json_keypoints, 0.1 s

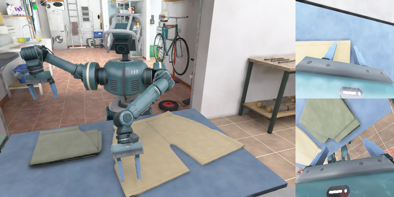R 355 -365 1026, 1 14 -99, -21 -97 -14, 110. L 707 76 858, 55 15 -82, 26 -96 0, 49. Base. Camera 1235 132 1383, -92 1 -39, 1 100 1
{"right": {"points": [353.9, -381.6, 1144.5, 368.4, -301.6, 1034.9, 341.1, -427.4, 1016.6]}, "left": {"points": [641.2, 57.7, 956.9, 716.4, 42.8, 858.4, 698.2, 108.9, 858.4]}, "base": [0.0, 0.0, 0.000]}

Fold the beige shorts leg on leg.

{"right": {"points": [343.2, -397.9, 1113.4, 363.3, -308.8, 1012.0, 323.9, -429.0, 981.9]}, "left": {"points": [641.1, 57.6, 957.3, 716.3, 42.8, 858.7, 698.1, 108.9, 858.8]}, "base": [0.2, -0.1, 0.000]}
